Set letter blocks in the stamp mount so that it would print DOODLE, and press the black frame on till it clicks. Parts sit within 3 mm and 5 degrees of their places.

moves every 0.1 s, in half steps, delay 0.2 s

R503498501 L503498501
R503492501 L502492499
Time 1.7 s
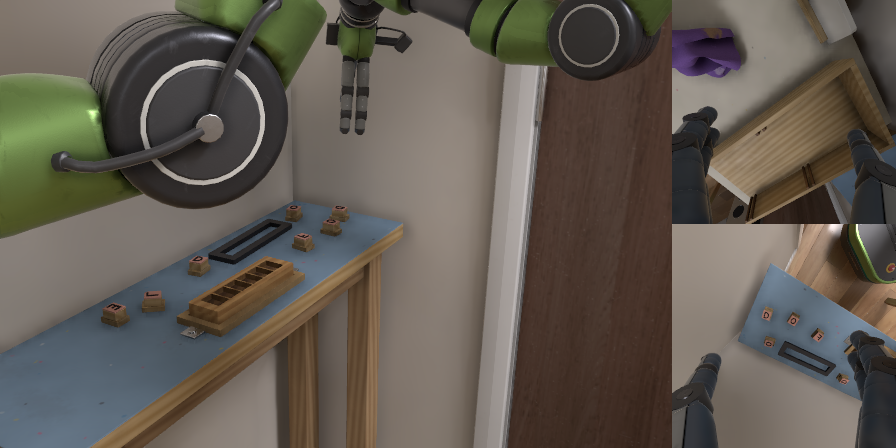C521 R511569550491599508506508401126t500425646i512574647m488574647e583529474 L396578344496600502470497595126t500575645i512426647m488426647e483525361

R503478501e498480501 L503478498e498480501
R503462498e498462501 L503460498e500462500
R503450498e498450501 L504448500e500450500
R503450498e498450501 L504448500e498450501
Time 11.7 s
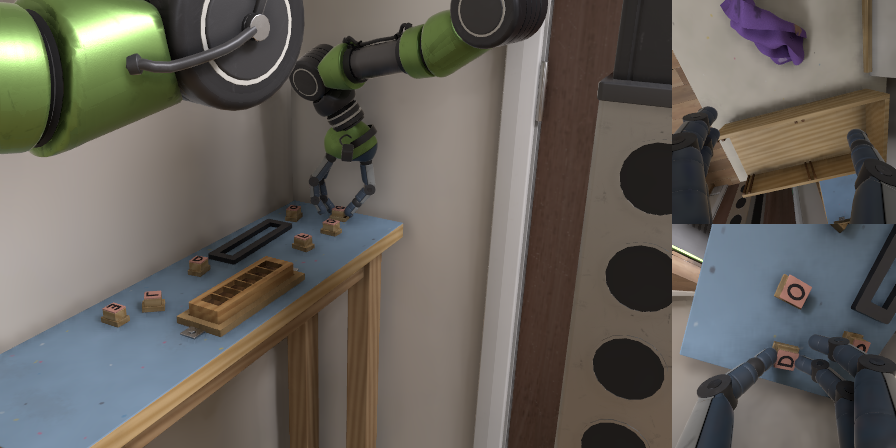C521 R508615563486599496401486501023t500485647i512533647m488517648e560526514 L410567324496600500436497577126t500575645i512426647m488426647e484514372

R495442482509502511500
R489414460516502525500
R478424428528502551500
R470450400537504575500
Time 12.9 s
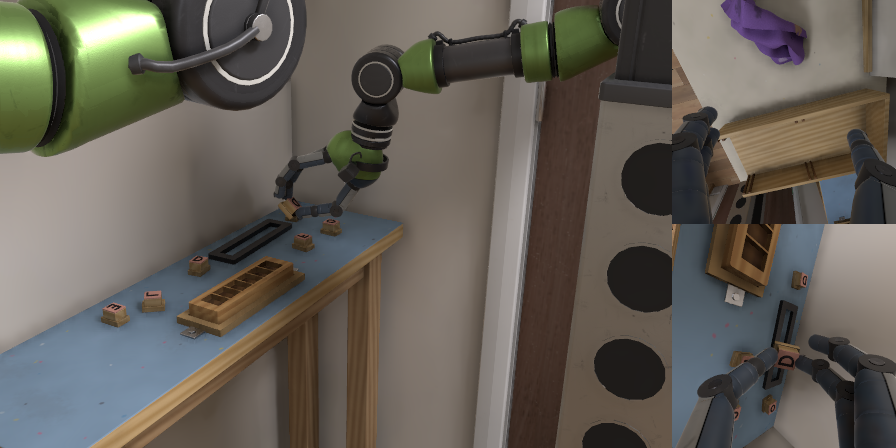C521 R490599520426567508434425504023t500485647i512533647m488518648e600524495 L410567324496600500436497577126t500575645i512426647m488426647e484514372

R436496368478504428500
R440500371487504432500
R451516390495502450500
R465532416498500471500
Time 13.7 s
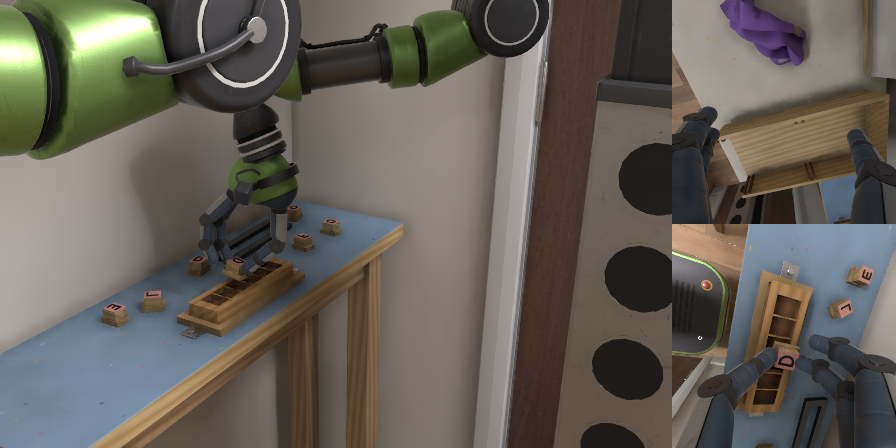C521 R473605483470595496406471517023t500485647i512533647m488518648e558527500 L410567324496600500436497577126t500575645i512426647m488426647e484514372

hold
R500500500
hold
R503500501
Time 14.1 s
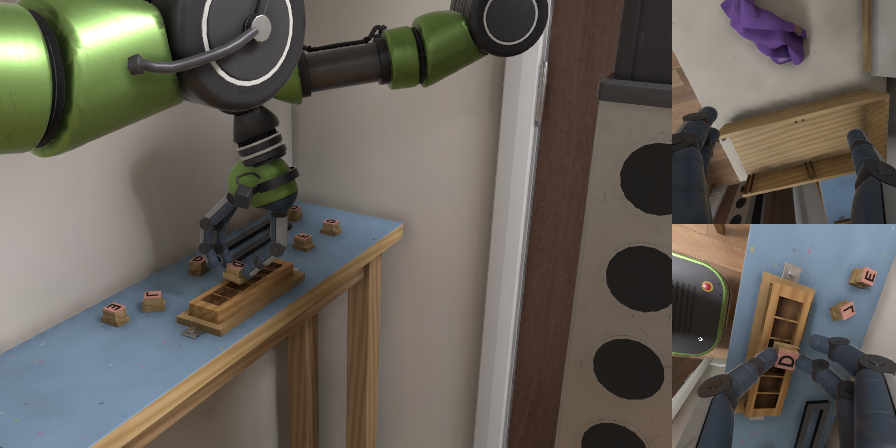C521 R473606482469595496406471517023t500485647i512533647m488518648e557526500 L410567324496600500436497577126t500575645i512426647m488426647e484514372

R504502500498496497500
R504506500496494493500
R503508501494494494500
R503508501
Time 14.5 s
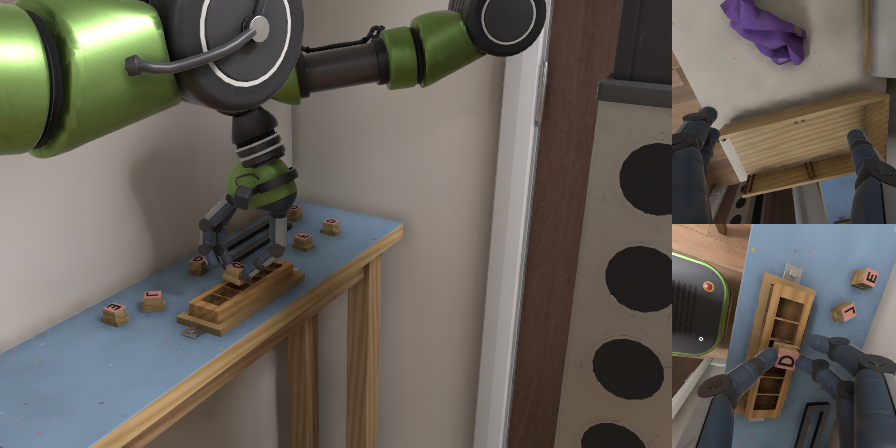C521 R473606482471595495405472516023t500485647i512533647m488518648e556526500 L410567324496600500436497577126t500575645i512426647m488426647e484514372

R503506501500500496500
R504502500502500492500
R502502499506500485500
R499504498507500480500
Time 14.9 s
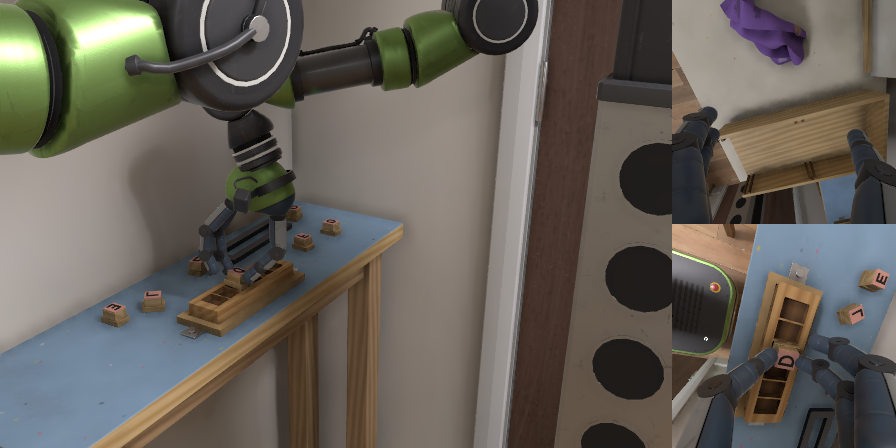C521 R473608482474596493404475515023t500485647i512533647m488518648e554526500 L410567324496600500436497577126t500575645i512426647m488426647e484514372

R495504498506500483500
R497506499505500488500
hold
hold
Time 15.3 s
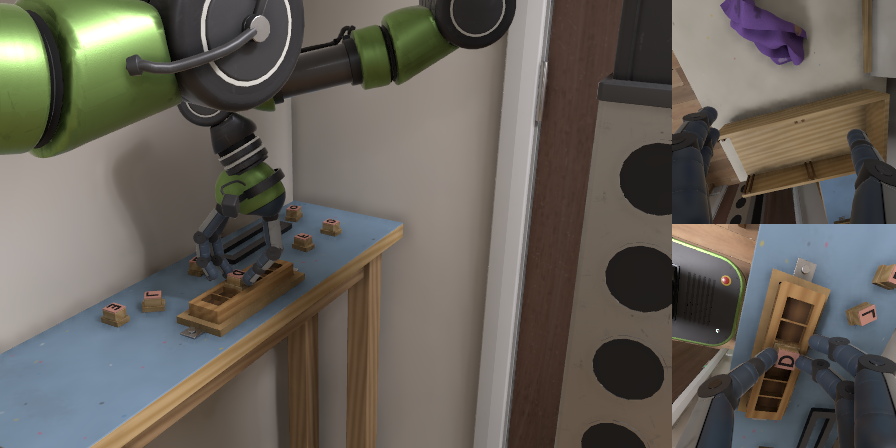C521 R473609482484599496402485514023t500485647i512533647m488518648e546524498 L410567324496600500436497577126t500575645i512426647m488426647e484514372

hold
Rt500499499m500492498
Rm500497499
Rt500499500i500501500m500501500
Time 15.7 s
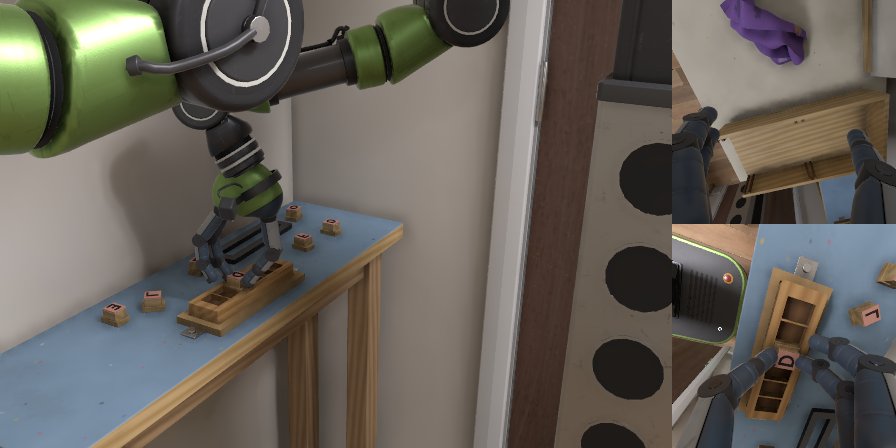C521 R473609482486599497402486514023t500485647i512533647m488518648e544523498 L410567324496600500436497577126t500575645i512426647m488426647e484515372

Rt500499500i500503500m500503500
R503498501t500498500i500504500m500504500
Rt500497500i500505500m500505500
Rt500484499i500512500m500513499
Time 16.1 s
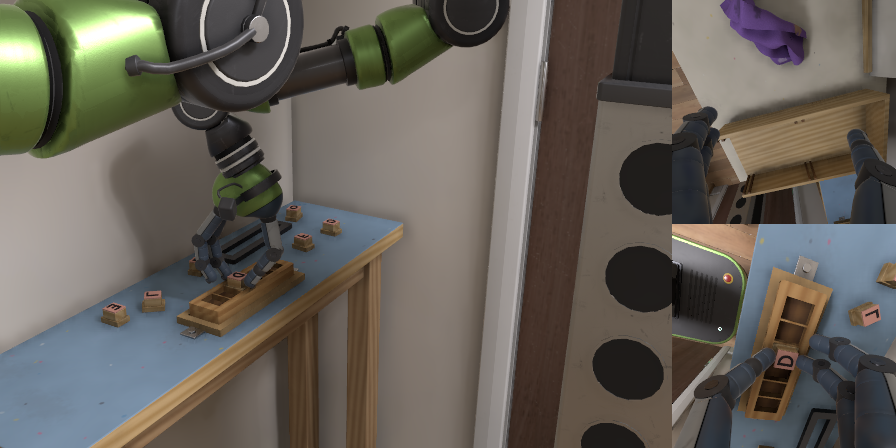C521 R473609482486599497402486514027t500483647i512534646m488519648e544523498 L410567324496600500436497577126t500575645i512426647m488426647e484514372

hold
Ri500506500
Ri500499500m500503499
Ri500495500
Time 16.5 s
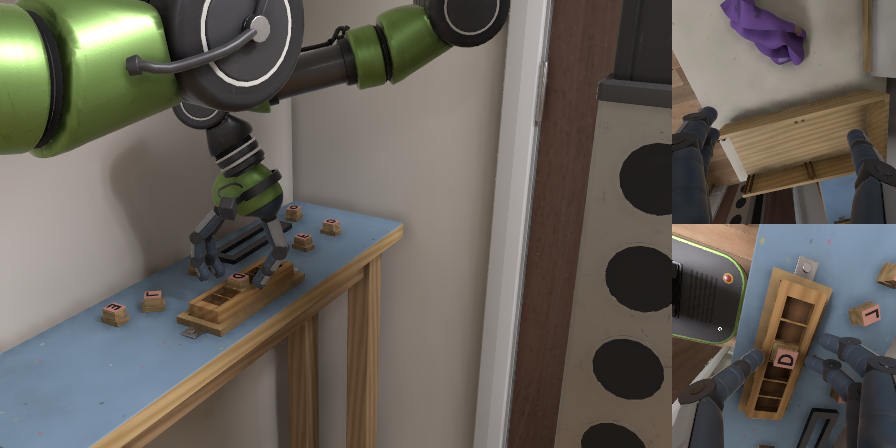C521 R473609482486599497402486514051t500469646i512545647m488530648e544523498 L410567324496600500436497577126t500575645i512426647m488426647e484514372

R503496501i500493500
R503494501i500493500
R503492501i500493500
R503488501i500493500
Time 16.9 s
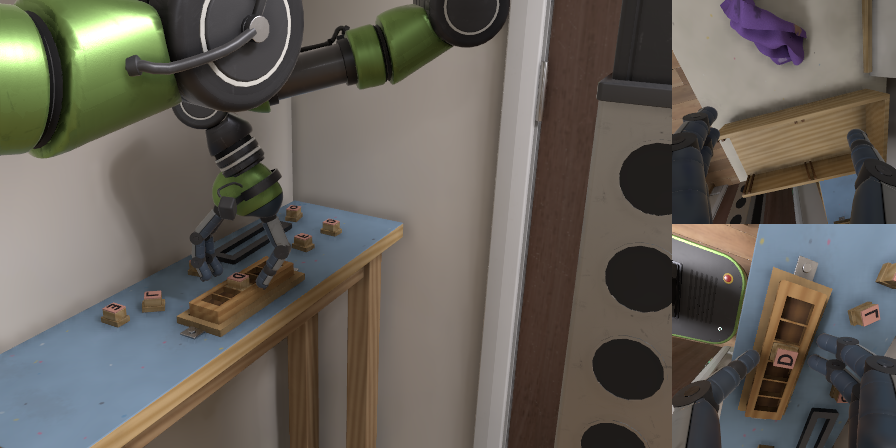C521 R473609482486599497402486514053t500466646i512541647m488532647e544523498 L410567324496600500436497577126t500575645i512426647m488426647e484514372

R502480499499500503500t500501500
R497472499500502509500
R477474492501514531500
R456482483503526555500
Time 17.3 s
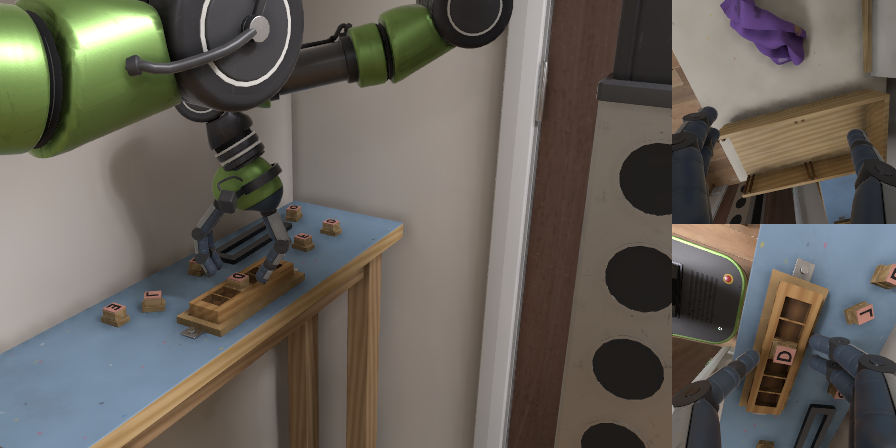C521 R473607482485599497402485514049t500467646i512533647m488532647e545523498 L410567324496600500436497577126t500575645i512426647m488426647e484514372

R453492481501542575500
R456496483495552585500
R459498484487564587500
R455498481478572581500
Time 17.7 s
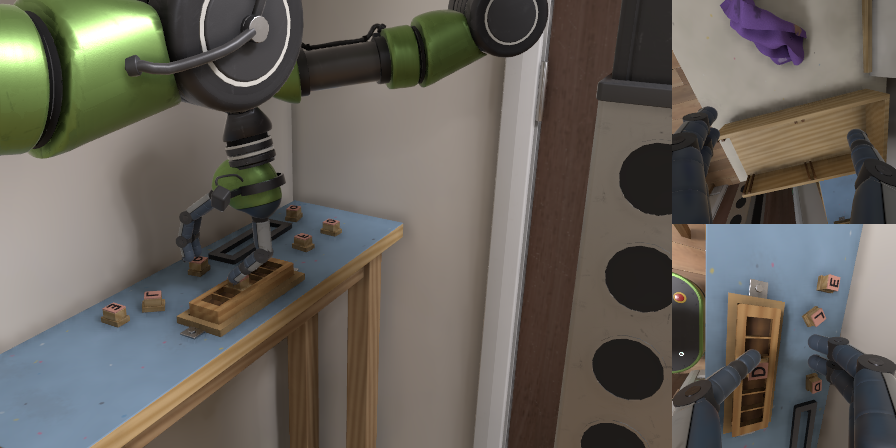C521 R464604479453588504417454531048t500467646i512532647m488532647e556526499 L410567324496600500436497577126t500575645i512426647m488426647e484514372

R444500478468582566500
R435500477459588550500
R425500473448590531500
R419500469442588514500
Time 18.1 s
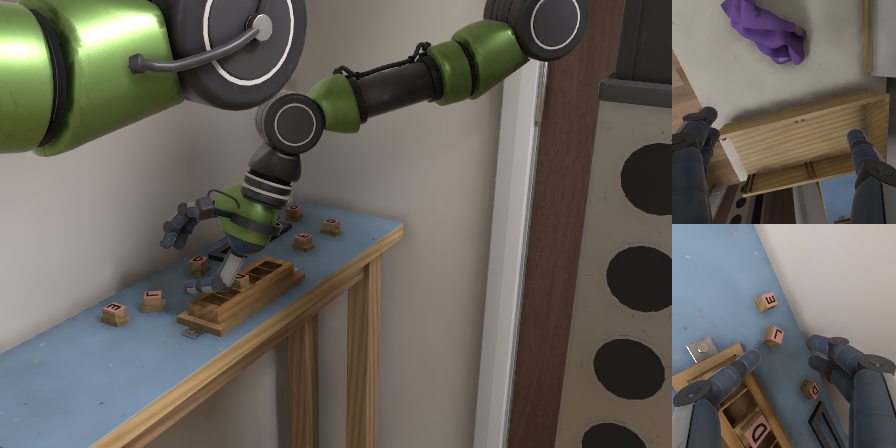C521 R454603477425561526468432566048t500467646i512532647m488532647e568528500 L410567324496600500436497577126t500575645i512426647m488426647e484514372

R410506470443580500500
R410514470449566490500
R436516480466542489500
R472514490
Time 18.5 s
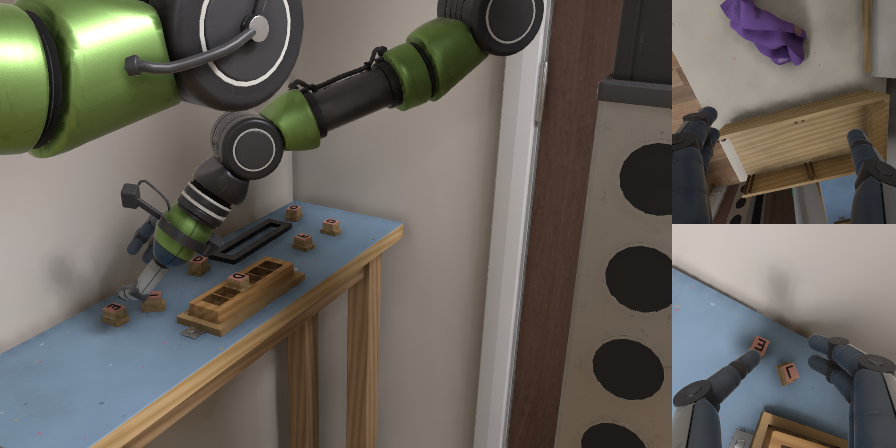C521 R439604472439567542516458589048t500467646i512532647m488532647e553525494 L410567324496600500436497577126t500575645i512426647m488426647e484514372

R497510499
R505502502498500501500
hold
R503498501
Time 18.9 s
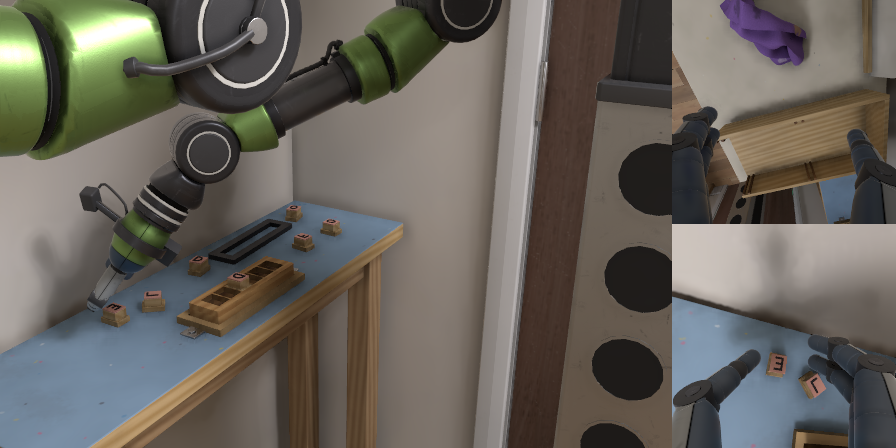C521 R433607470447574542527467591048t500467646i512532647m488532647e540521489 L410567324496600500436497577126t500575645i512426647m488426647e484515372

hold
R500504500t500505500i500496500m500495500
R499520498i500495500
R501538497500502500500t500506500i500495500m500495500
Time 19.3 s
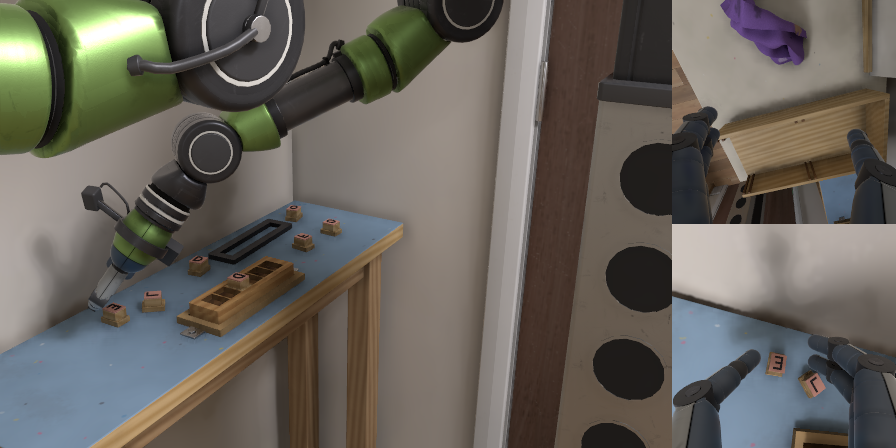C521 R433607470447574542527468591048t500467646i512532647m488532647e540521489 L410567324496600500436497577126t500575645i512426647m488426647e484514372

R501540497t500505500i500495500m500495500
R502530499t500503499i500498499m500498499
R503516501t500508498i500494499m500493499
Rt500501500i500498500m500499500
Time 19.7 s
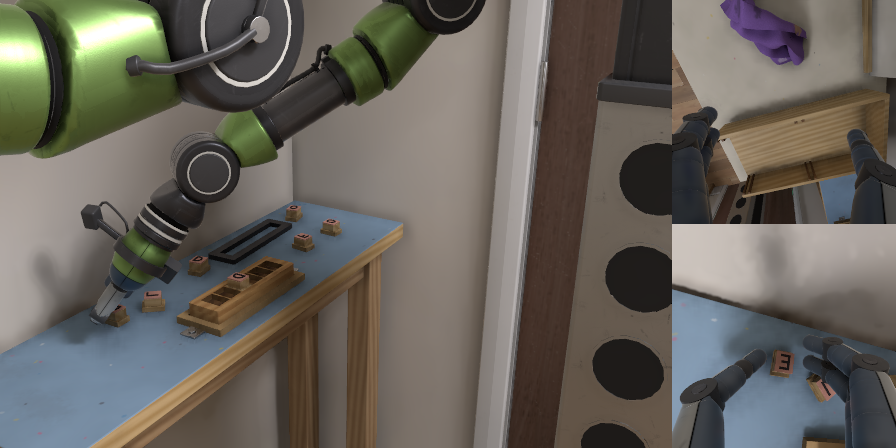C521 R433614469447574543528467590035t500474646i512526647m488526647e534518487 L410567324496600500436497577126t500575645i512426647m488426647e484515372

hold
Rt500497501
hold
Rt500508500m500493500
hold
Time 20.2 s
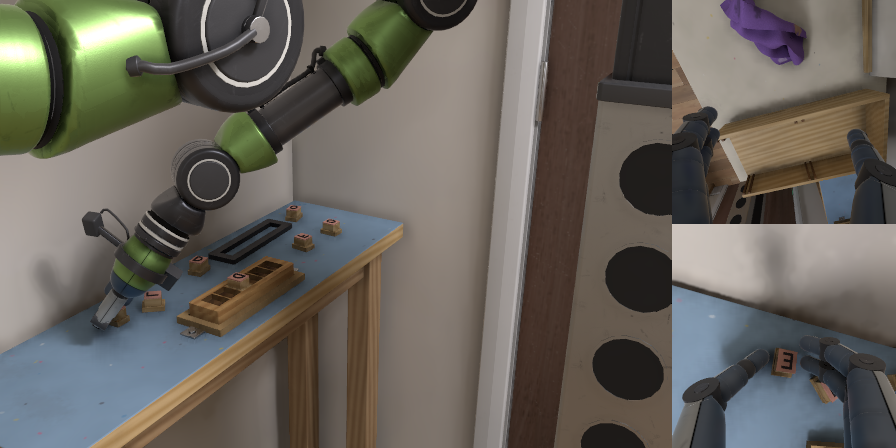C521 R433615469447574542528468591031t500476646i512524646m488524647e532517486 L410567324496600500436497577126t500575645i512426647m488426647e484515372

Rm500493500
Rm500492499
Rm500492499
Rt500502500m500492499
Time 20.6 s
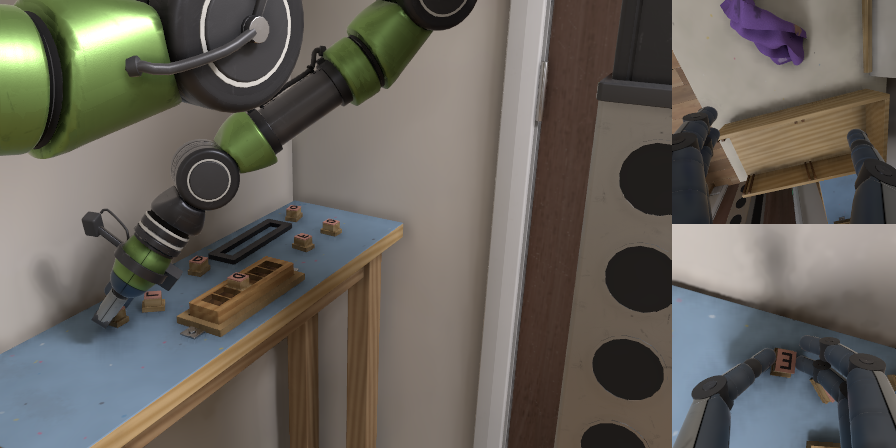C521 R433615469447574542527468591020t500483646i512524646m488517647e532517486 L410567324496600500436497577126t500575645i512426647m488426647e484515372

Rt500503499m500492498
Rt500505499m500491498
Rt500506498
Rt500507498
Rt500508497
hold
R503498501
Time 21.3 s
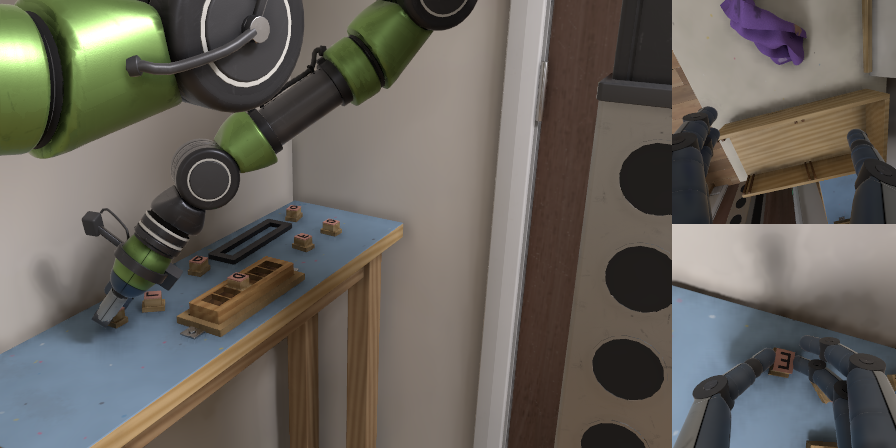C521 R433615469447574542527468591019t500483646i512524646m488514647e532517486 L410567324496600500436497577126t500575645i512426647m488426647e484515372

hold
hold
R503492501
R504482500498500501500
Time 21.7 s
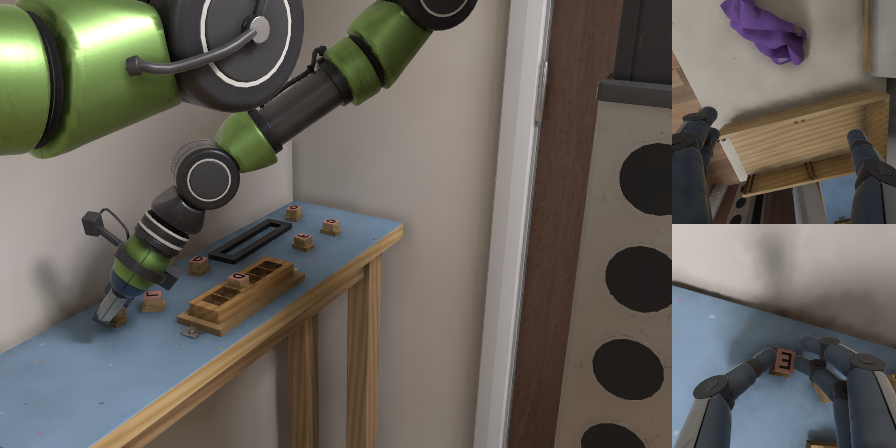C521 R433615469447574542527468591018t500484645i512524646m488515648e532517486 L410567324496600500436497577126t500575645i512426647m488426647e484515372

R513454502495500507500
R523428504493500516500
R555422508489500525500
R594432512484502529500
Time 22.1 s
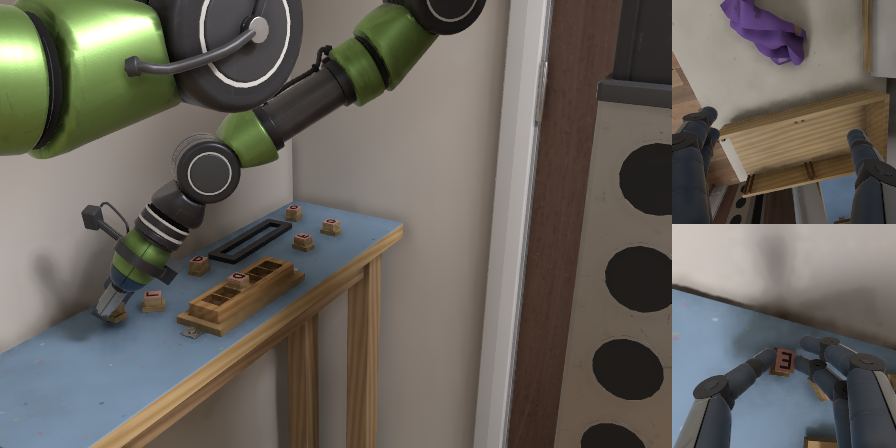C521 R433612469447574542528469591018t500484645i512524646m488515648e537519488 L410567324496600500436497577126t500575645i512426647m488426647e484515372

R625458515485502510500
R637480516491502480500
R617508513498500467500
R587532509501500470500
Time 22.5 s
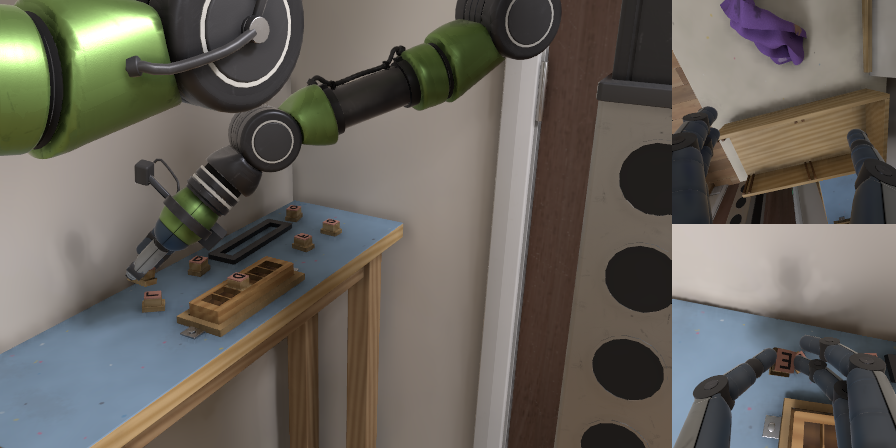C521 R447600471438570536532481593018t500484645i512524646m488515648e563527498 L410567324496600501436497577126t500575645i512426647m488426647e484515372

R551538506
R524528503
R510514501501500497500
hold
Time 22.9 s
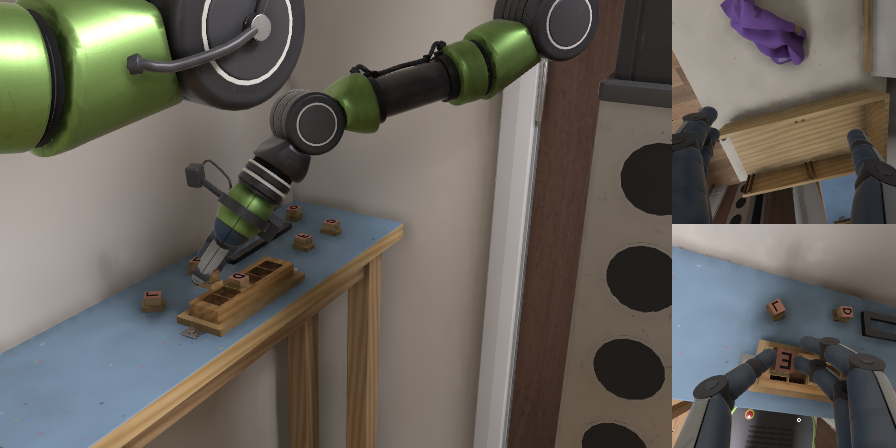C521 R464604473451580535528476593018t500484645i512524646m488515648e572528501 L410567324496600500436497577126t500575645i512426647m488426647e484514372

hold
hold
hold
R502500499
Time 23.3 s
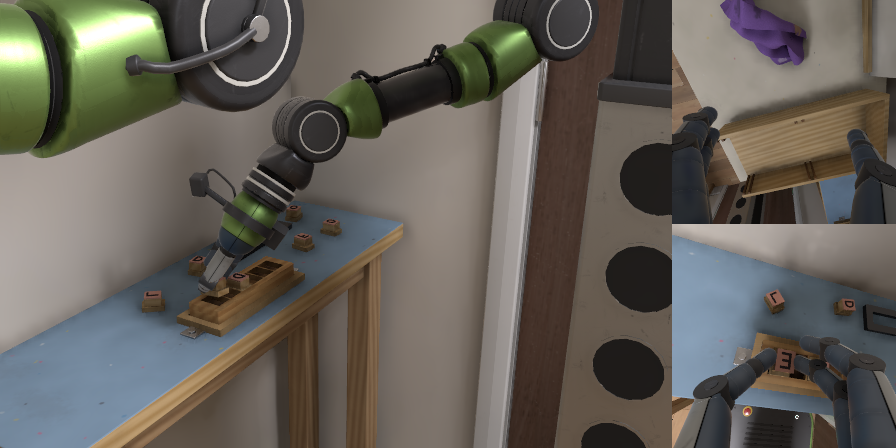C521 R465606473452580536528475593018t500484645i512524646m488515648e572528501 L410567324496600500436497577126t500575645i512426647m488426647e484514372

R501504497501502502500
R501508497504502503500
R503510498
R503510501
R502506503503500501500
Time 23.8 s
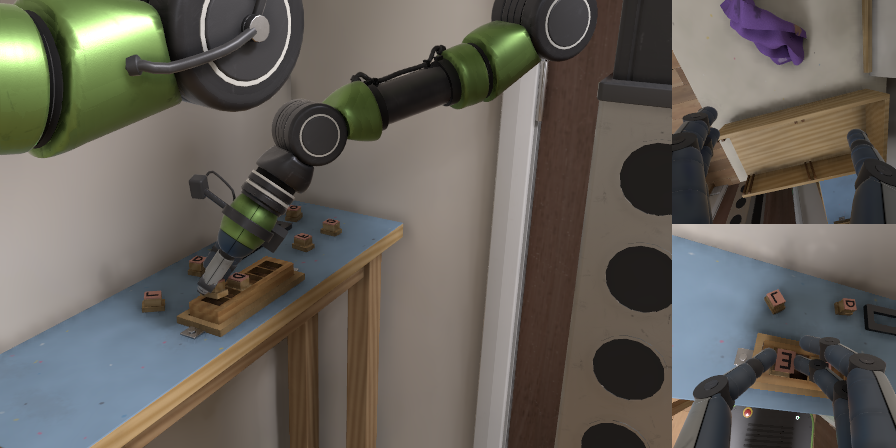C521 R465607472452580537529475592018t500484645i512524646m488515648e572528501 L410567324496600500436497577126t500575645i512426647m488426647e484514372

R502504503507500501500
R503504498515500503500
R504506495521500504500
R503504494518500504500
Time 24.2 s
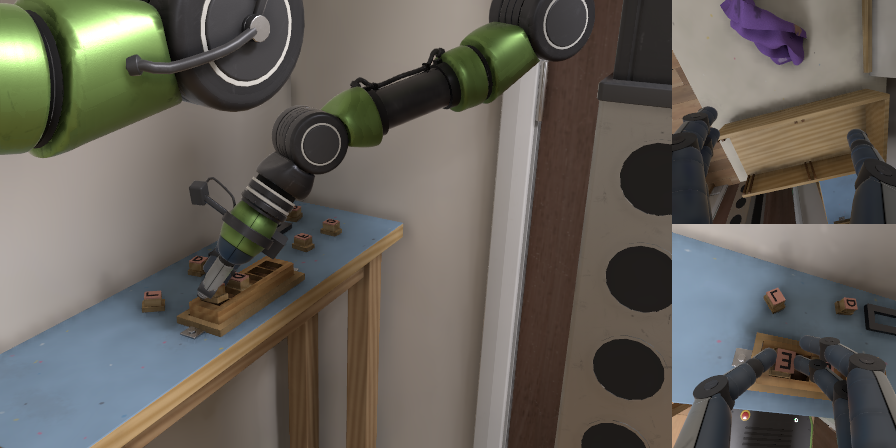C521 R465608473451578539529473592018t500484645i512524646m488515648e571528501 L410567324496600500436497577126t500575645i512426647m488426647e484514372

R503502496
R502500499505500502500
hold
R502500499
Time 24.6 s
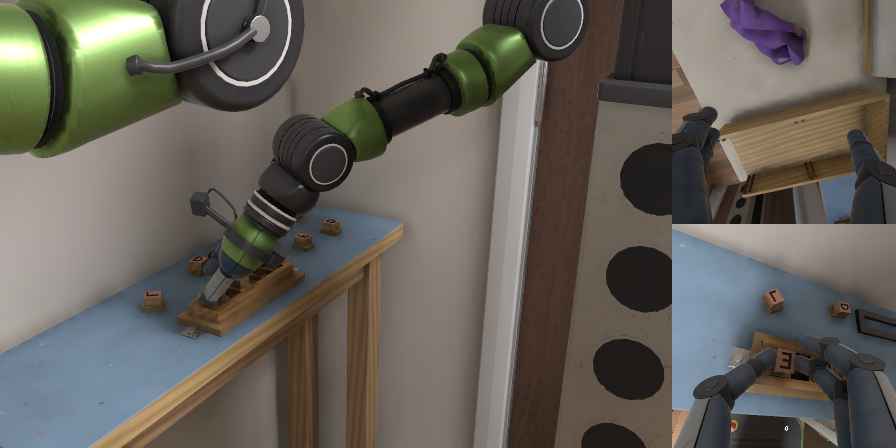C521 R465609472450573547529464588018t500485645i512524646m488515648e569528499 L410567324496600500436497577126t500575645i512426647m488426647e484514372

hold
hold
R503498501t500499500m500493498
Rt500499500m500498499
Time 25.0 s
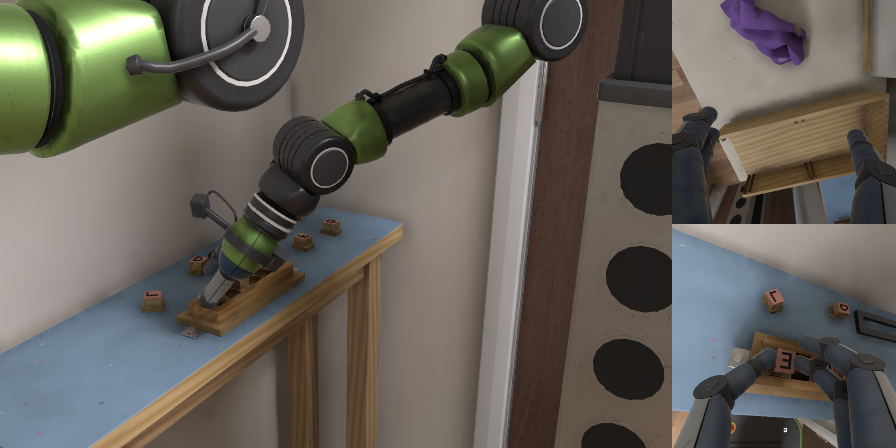C521 R465609472450572547529463588018t500485645i512524646m488515648e568528499 L410567324496600500436497577126t500575645i512426647m488426647e484514372

R503496501i500501500m500501500
R503494501t500499500i500503500m500503500
R503492501t500498500i500504500m500504500
R503488501t500495500i500505500m500505500
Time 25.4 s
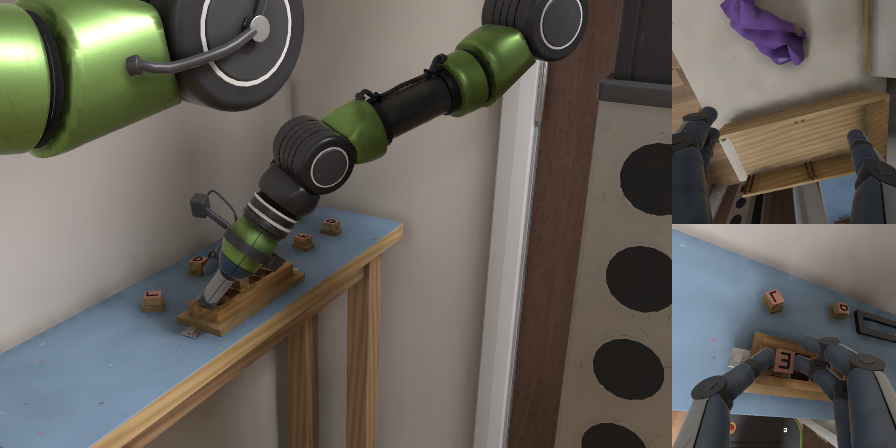C521 R465609472450572547529463588020t500483646i512524646m488515648e568528499 L410567324496600500436497577126t500575645i512426647m488426647e484514372

R503482501t500493500m500508499
R506476506i500501500m500506499
R521476538501502497500i500497500
R537480575504504495500i500495500
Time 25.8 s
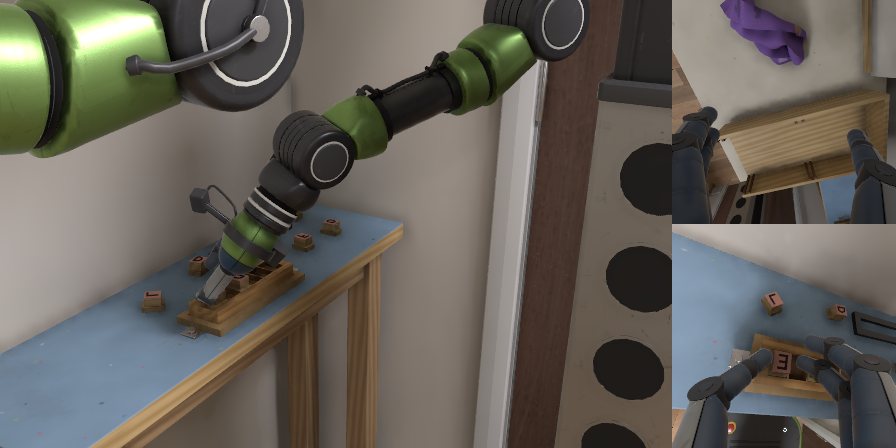C521 R465607472450572547529463588029t500478646i512529647m488521648e569528499 L410567324496600500436497577126t500575645i512426647m488426647e484514372

R552488606508510493500
R560494620510514492500i500497500
R563496625505516493500m500499500
R564498627502514492500
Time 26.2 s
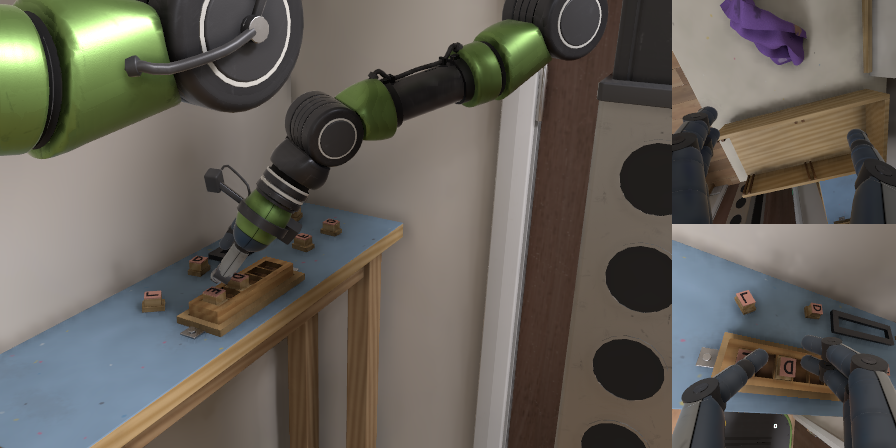C521 R471604483453573550530460587033t500475646i512525647m488525647e577528504 L410567324496600500436497577126t500575645i512426647m488426647e484514372

R564498627497508490500
R565500629492502486500
R566498631485498481500
R563498630478494478500
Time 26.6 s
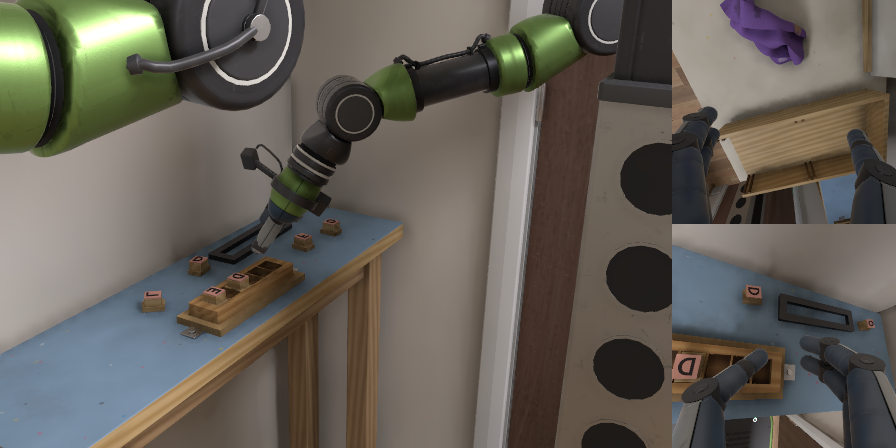C521 R482603506461575554535458584032t500475646i512524646m488524647e590527505 L410567324496600500436497577126t500575645i512426647m488426647e484514372

R563498630471492482500
R560500629470492487500
R555512616477494495500
R546522596486498499500
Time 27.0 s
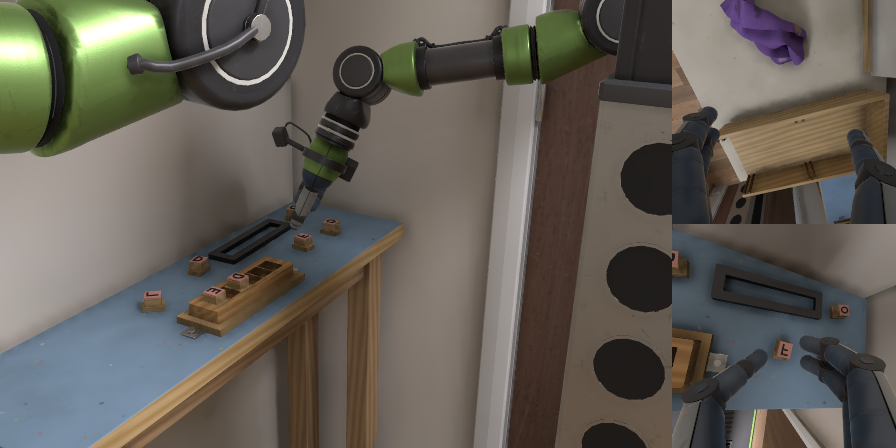C521 R494603529469585542527465590032t500475646i512524646m488524647e594526495 L410567324496600500436497577126t500575645i512426647m488426647e484514372

R530524559
R516518528499500498500
hold
hold
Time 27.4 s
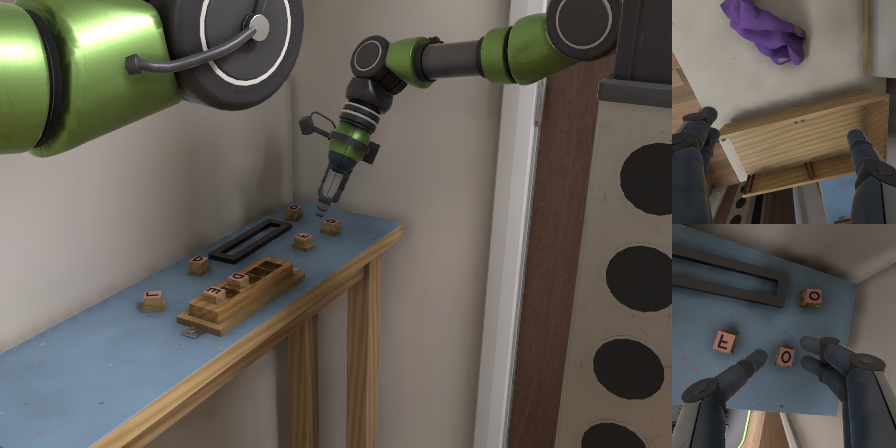C521 R502606546470590531524476594032t500475646i512524646m488524647e586527492 L410567324496600500436497577126t500575645i512426647m488426647e484514372

hold
hold
R503520501
R504540500500502500500
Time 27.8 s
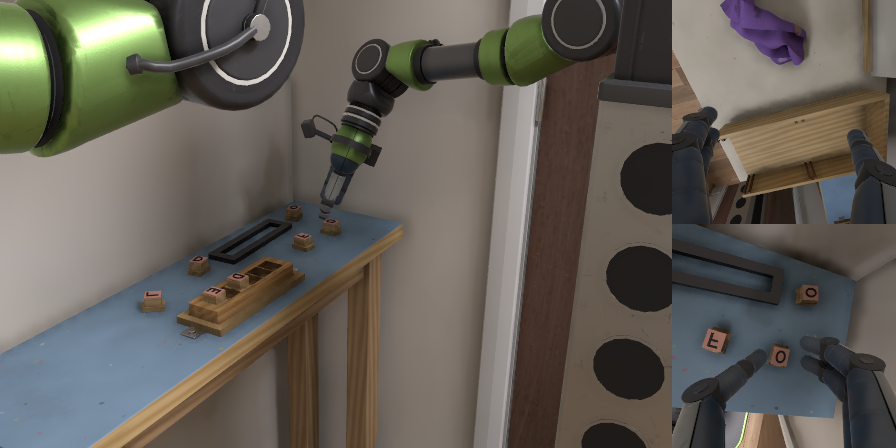C521 R502608547470590531524475594032t500475646i512524646m488524647e585527492 L410567324496600500436497577126t500575645i512426647m488426647e484514372

R504544500
R503532501
R503516501
hold
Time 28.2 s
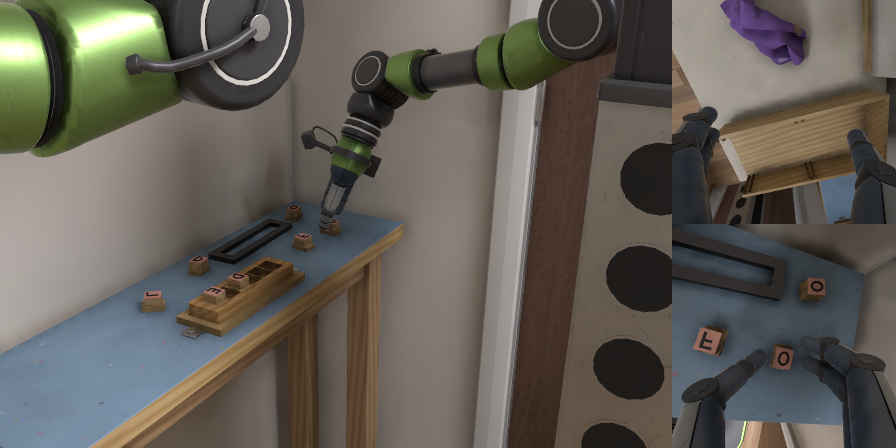C521 R503613547471590532524475594032t500475646i512524646m488524647e584527493 L410567324496600500436497577126t500575645i512426647m488426647e484514372

hold
hold
Rt500509500m500492500
hold
Rt500508500m500492499
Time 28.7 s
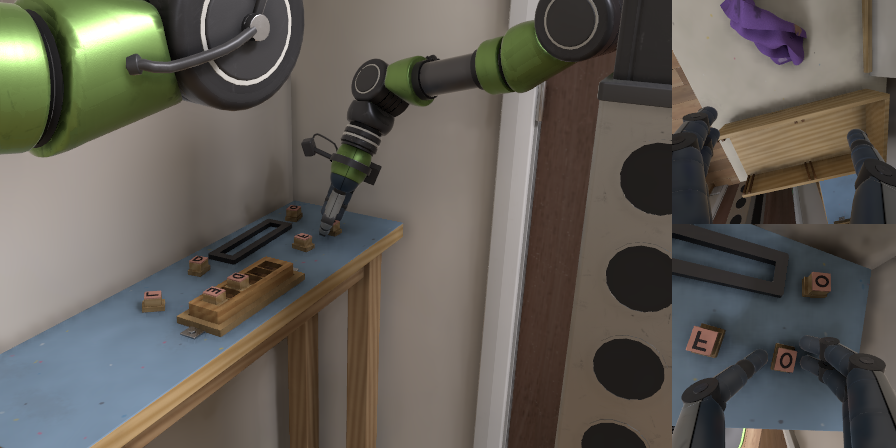C521 R503615547471590532525475594032t500475646i512524646m488524647e584527494 L410567324496600500436497577126t500575645i512426647m488426647e484514372

Rm500491499
Rm500491498
Rt500503499m500491498
Rt500504499m500491497
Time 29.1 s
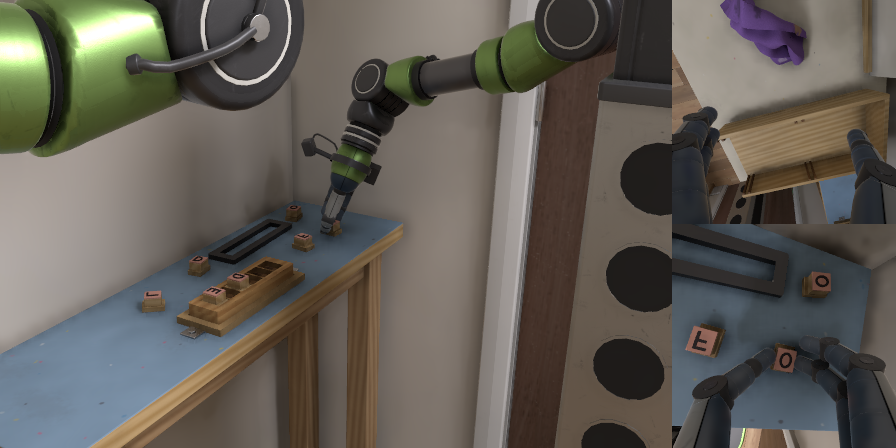C521 R503615547471590532524475594020t500483646i512524646m488516647e584527494 L410567324496600500436497577126t500575645i512426647m488426647e484514372

Rt500506498
Rt500507497
Rt500508497
Rt500509496
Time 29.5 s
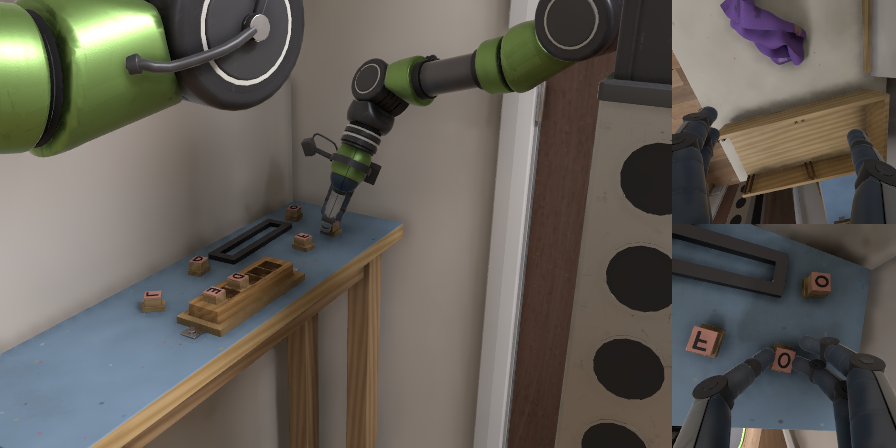C521 R503615547471590532524475594019t500483646i512524646m488514647e584527494 L410567324496600500436497577126t500575645i512426647m488426647e484514372

hold
hold
R502492499
R502480499501496502500
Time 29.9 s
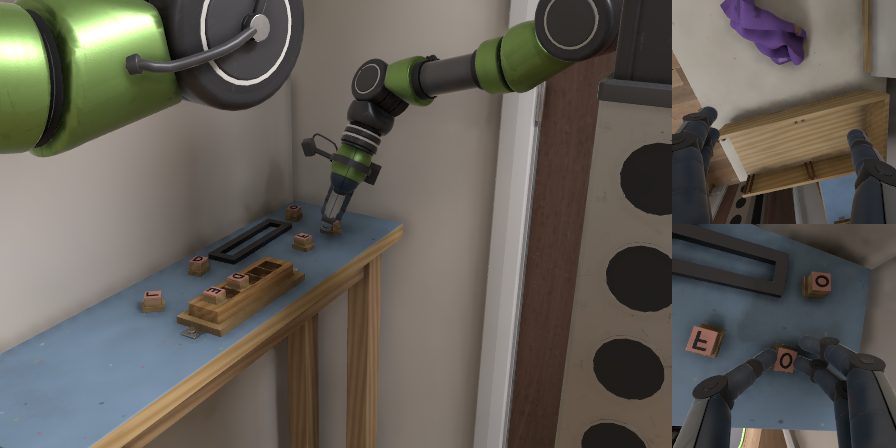C521 R503615547471590532524475594017t500485645i512524646m488515647e584527494 L410567324496600500436497577126t500575645i512426647m488426647e484514372

R499450489503480505500
R496424480505460509500
R491424466511432512500
R486444458516410516500
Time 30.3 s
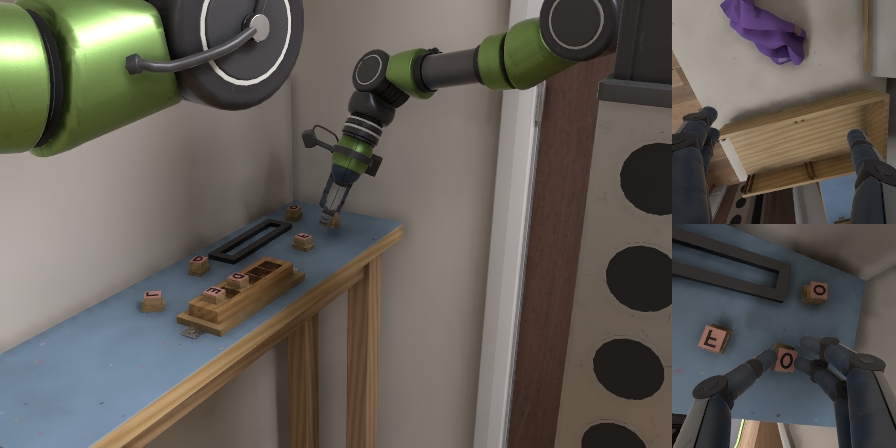C521 R502609546467589530518474595017t500485644i512524646m488516647e585527493 L410567324496600500436497577126t500575645i512426647m488426647e484514372

R483470452522398520500
R482484451525396520500
R483494448530396520500
R481498449534398520500
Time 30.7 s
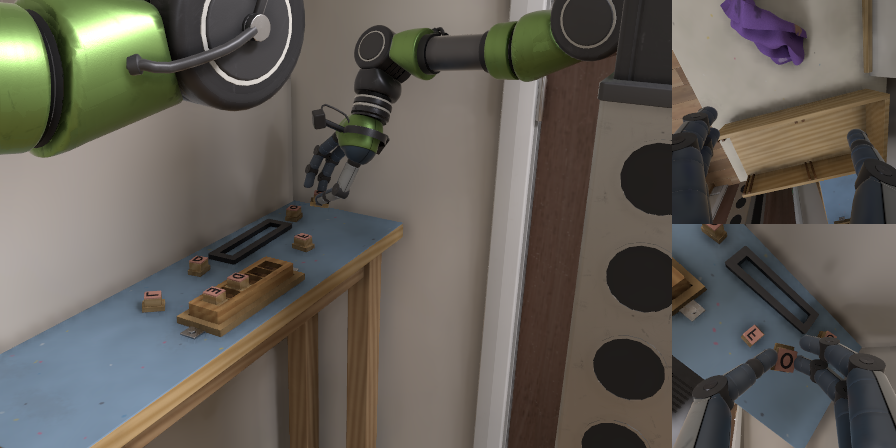C521 R499600538445582515469463588017t500485644i512524646m488516647e587526491 L410567324496600500436497577126t500575645i512426647m488426647e484514372

R480500447538398520500
R480500447542400518500
R479500445546402518500
R479498445551404518500
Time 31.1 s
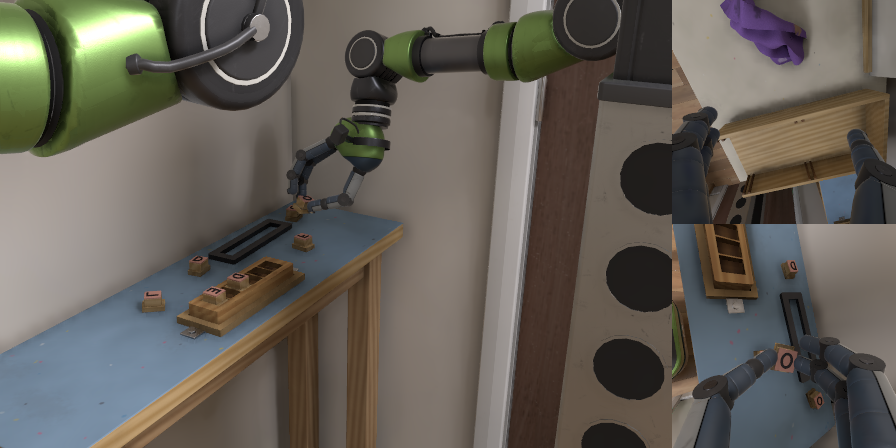C521 R494599528433573492431442543017t500485644i512524646m488516647e588526492 L410567324496600500436497577126t500575645i512426647m488426647e484514372

R476498445552404512500
R476498445552406503500
R472496445550406486500
R473496447545408470500
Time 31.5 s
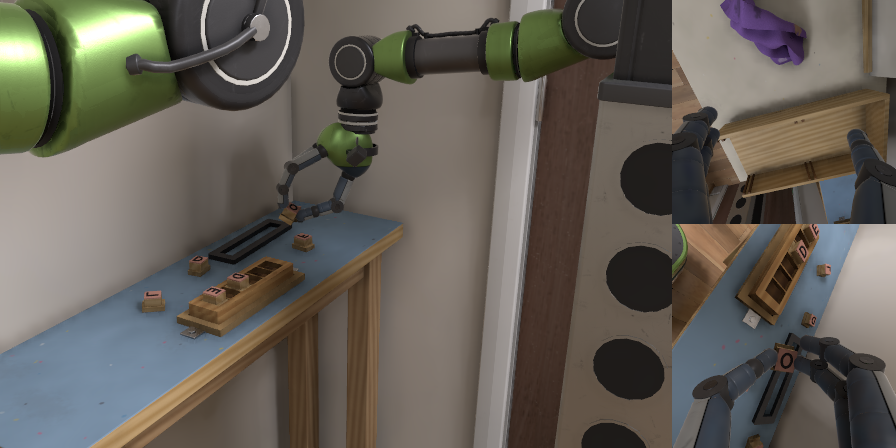C521 R490599517437573474430432478017t500485644i512524646m488516647e590526495 L410567324496600500436497577126t500575645i512426647m488426647e484514372

R469494448538412454500
R469498448533414443500
R467500445523418435500
R469504440517422431500
